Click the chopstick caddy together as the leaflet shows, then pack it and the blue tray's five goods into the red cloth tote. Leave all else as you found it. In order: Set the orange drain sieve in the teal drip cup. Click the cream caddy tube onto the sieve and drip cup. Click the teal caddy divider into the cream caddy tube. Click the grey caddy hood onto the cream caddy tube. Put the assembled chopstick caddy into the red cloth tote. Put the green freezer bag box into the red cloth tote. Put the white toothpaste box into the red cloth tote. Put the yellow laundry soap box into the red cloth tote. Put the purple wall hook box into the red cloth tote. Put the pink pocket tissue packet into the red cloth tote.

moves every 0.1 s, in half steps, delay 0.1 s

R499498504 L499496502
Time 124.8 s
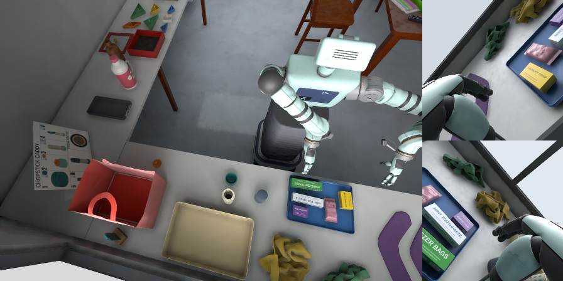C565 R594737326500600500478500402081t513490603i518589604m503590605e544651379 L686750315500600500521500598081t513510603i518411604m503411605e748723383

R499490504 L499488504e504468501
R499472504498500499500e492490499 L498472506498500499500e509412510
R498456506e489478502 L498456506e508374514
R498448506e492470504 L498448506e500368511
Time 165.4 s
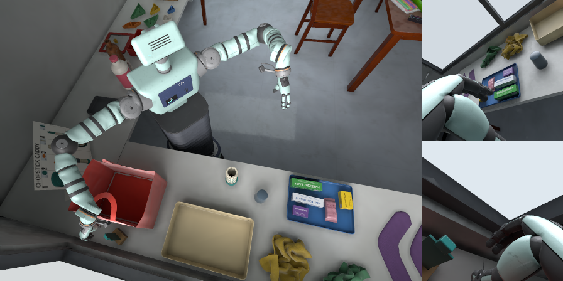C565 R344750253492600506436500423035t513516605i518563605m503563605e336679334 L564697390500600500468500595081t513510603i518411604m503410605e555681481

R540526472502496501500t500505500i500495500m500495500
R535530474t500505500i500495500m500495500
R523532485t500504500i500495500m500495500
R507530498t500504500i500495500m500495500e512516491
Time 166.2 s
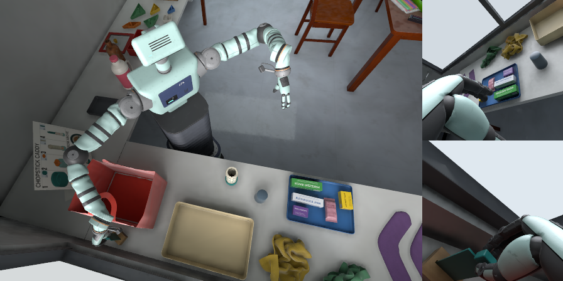C565 R353761246492599507437500422013t513525605i518552605m503552605e343689326 L564697390501600500468500595081t513510603i518411604m503410605e555681481

Rt500503500i500495500m500494500
R499498502t500504499i500498499m500499499
Rt501510497i500495498m500498498
Rt501517494i499492496m500497497
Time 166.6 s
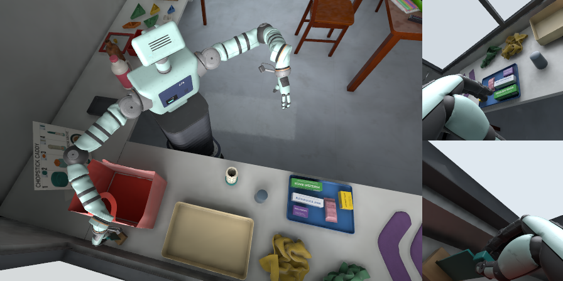C565 R353761246492599507437500422009t513526605i518548606m503548606e343689326 L564697390500600500468500595081t513510603i518411604m503410605e555681481

Rt501517493i499490496m500495497
Rt501517494i499489496m500493498
R499484502
R499458502
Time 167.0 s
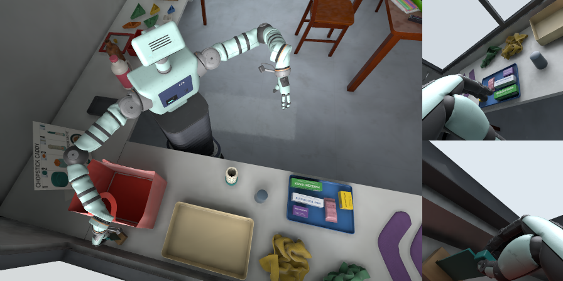C565 R353761246492599507437500422007t513529604i517548605m503549605e343689326 L564697390500600500468500595081t513510603i518411604m503411605e555681481

R502440501500498500500m501494497
R505432498
R522432487500492500500
R546432474500482500500
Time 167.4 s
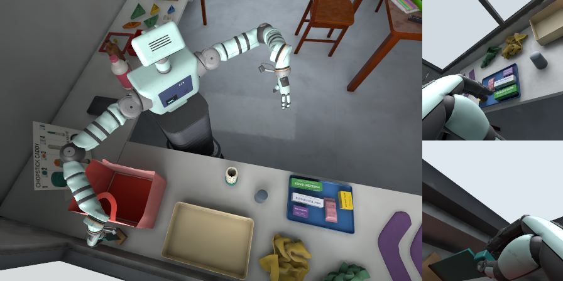C565 R354750246492599507438500421007t513528604i517548605m503548605e342685327 L564697390501600500468500595081t513510603i518411604m503411605e555681481

R568436472500474500500
R582440481498468499500
R589444494498466499500
R592448506500466500500
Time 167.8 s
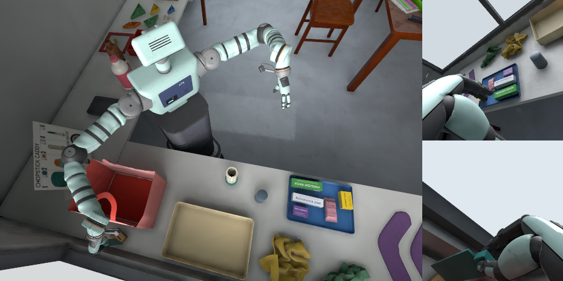C565 R368737240491599505454500411007t513528604i518548605m503548605e346684324 L564697390500600500468500595081t513510603i518411604m503410605e555681481

R593452515500464500500
R593458519498464499500
R595462524500464500500
R596466529501464498500
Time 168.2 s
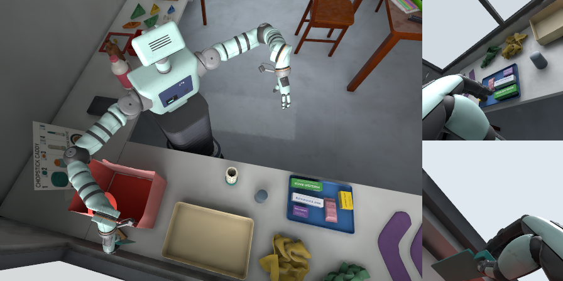C565 R389726242490599502480500402007t513528604i518548605m503548605e350683322 L564697391500600500468500595081t513510603i518411604m503411605e555681481

R593468532501464498500e521494489
R592470534500464500500
R593470538500464500500
R594474541501464498500
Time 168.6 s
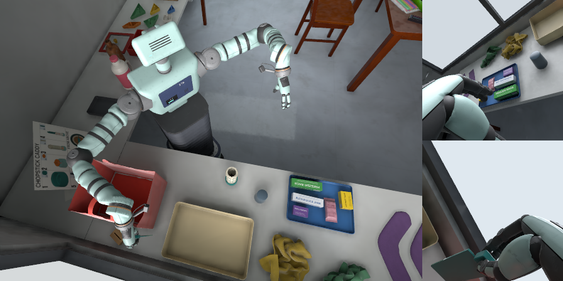C565 R410720248489599499508500400007t513528604i518548605m503548605e355682319 L564697390500600500468500595081t513510603i518411604m503410605e555681481

R593476543501464498500
R592478545501466498500
R591480548501466498500
R590480550500464500500
